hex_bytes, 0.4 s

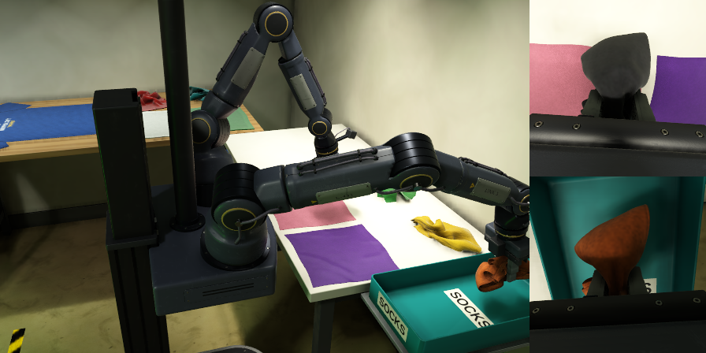R 590 699 899, 19 98 6, 28 0 -96, 20. L 229 660 1285, 29 95 8, 28 0 -96, 30. Base. Camera 1568, 0 44 90, 100 -1 0

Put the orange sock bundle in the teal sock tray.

7B081D9ED807805800D727FF8AA803800800800BB0800800800
